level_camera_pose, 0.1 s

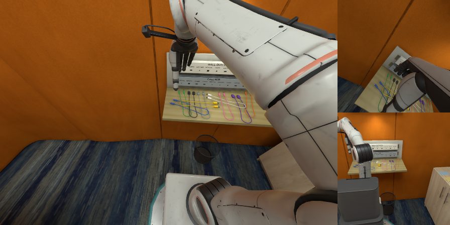R 36 285 490, 0 100 0, 7 0 100, 136, tips 21 -15 175, 29 149 177, 6 145 178, -18 148 173, -40 147 146. Base. Camera 1417, 0 74 67, 100 0 0
R509571372500600500507500600136t500500500i500500500m500500500r500500500l500500500 B500500500

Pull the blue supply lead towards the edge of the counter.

R509571372500600500507500600106i493500499m502424457r502420471l506440504
